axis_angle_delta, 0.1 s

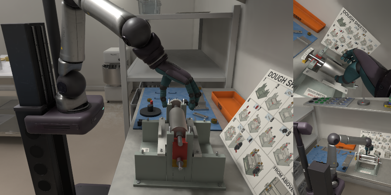R 486 -228 197, 0 1 -100, 100 1 0, 61, tips 15 9 125, 21 84 126, 3 85 125, -13 85 122, -28 87 109. Base. Camera 450 -843 439, -9 94 -34, 100 8 -2

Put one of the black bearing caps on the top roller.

position: 0.0 0.0 0.2; gripper: 6.0; thumb: 0.0 0.0 0.0; index: 0.0 0.1 0.0; middle: 0.0 0.0 0.0; ring: 0.0 0.0 0.0; little: 0.0 0.0 0.0
base: 0.0 0.0 0.0
